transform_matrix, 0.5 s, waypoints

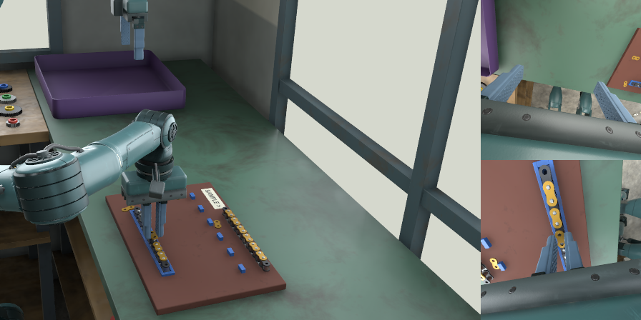R 430 -252 49, -1 0 -100, -100 0 1, 13. L 507 202 267, 0 0 -100, 0 -100 0, 110. Base. Camera 127 -1281 727, 38 82 -44, 92 -39 7
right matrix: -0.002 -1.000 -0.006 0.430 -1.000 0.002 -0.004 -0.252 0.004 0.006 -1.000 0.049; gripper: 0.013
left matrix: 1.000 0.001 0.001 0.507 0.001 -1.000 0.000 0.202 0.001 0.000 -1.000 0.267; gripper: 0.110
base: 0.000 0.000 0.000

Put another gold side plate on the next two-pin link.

right matrix: -0.010 -1.000 -0.006 0.430 -1.000 0.010 -0.003 -0.252 0.004 0.006 -1.000 0.042; gripper: 0.000
